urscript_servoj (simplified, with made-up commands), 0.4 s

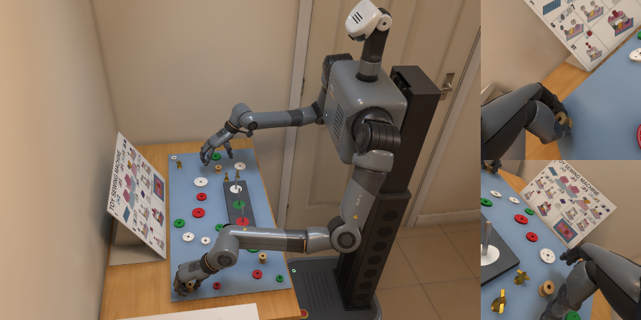R joints -7 26 -13 115 23 -60 1, 508 -245 81, 5 1 -100, 94 33 5, 96, tips 17 -13 122, 29 106 123, 6 107 125, -18 107 121. L joints 11 25 -10 82 22 -49 7, 620 335 31, 6 0 -100, -100 6 -6, 16, tips 17 -29 124, 25 -62 126, 6 -61 125, -14 -61 121. Torso joints 757. Base. Camera 541 1135 1181, -7 -78 -63, -100 8 2
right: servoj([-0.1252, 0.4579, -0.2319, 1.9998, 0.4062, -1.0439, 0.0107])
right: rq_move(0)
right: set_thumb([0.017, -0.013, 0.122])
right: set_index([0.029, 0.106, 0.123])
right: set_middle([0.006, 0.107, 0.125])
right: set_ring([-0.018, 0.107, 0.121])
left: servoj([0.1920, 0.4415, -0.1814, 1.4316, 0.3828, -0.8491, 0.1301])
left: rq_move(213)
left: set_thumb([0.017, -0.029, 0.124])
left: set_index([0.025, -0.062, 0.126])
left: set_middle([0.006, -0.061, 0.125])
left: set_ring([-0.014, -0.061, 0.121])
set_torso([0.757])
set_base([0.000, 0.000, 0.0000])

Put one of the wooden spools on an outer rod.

right: set_index([0.029, 0.106, 0.124])
left: servoj([0.1908, 0.4438, -0.1798, 1.4410, 0.3834, -0.8574, 0.1321])
left: rq_move(254)
left: set_thumb([0.017, -0.037, 0.122])
left: set_index([0.024, -0.054, 0.123])
left: set_middle([0.006, -0.059, 0.124])
left: set_ring([-0.013, -0.053, 0.121])
